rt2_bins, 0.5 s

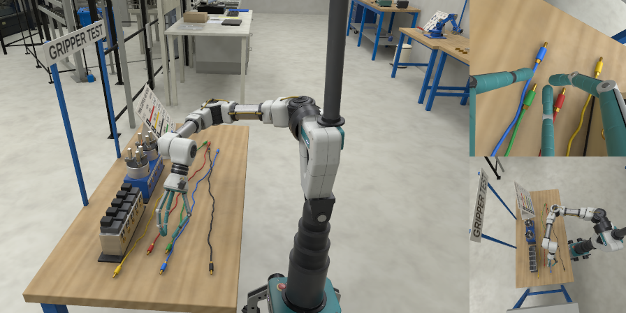R 555 119 89, 23 56 -80, 96 -29 7, 18, tips 0 -29 199, 7 4 200, -7 4 200. Base. Camera 386 1064 917, -6 -87 -49, -100 6 1

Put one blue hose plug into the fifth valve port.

0 137 171 90 128 129 126 230 128 128 128 128 128 128 128 128 128 128 128 128
